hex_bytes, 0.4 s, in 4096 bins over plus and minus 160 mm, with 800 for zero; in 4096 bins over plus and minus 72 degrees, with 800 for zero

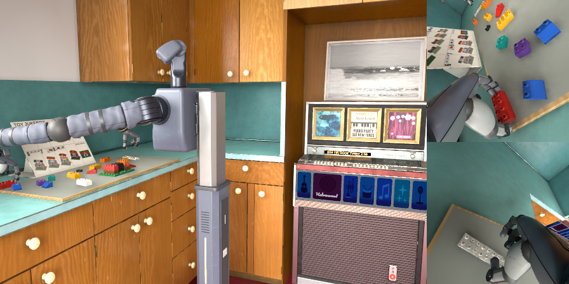R -494 345 2249, 0 100 0, 63 0 78, 27, tips 16 18 106, 16 76 108, 6 44 74, -10 40 66, -22 40 60. L -878 379 1573, -22 97 8, -37 0 -93, 65, tips 15 -7 124, 24 -87 125, 6 -87 125, -10 -41 66, -21 -39 60. Base. Camera 413, 0 13 99, 100 1 0

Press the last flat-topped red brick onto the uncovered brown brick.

800800800800800800B868008008008008008008008008008008008008008008007F47FB7DB8008008008308007D58007F9818800801828800800800800800800800800800800
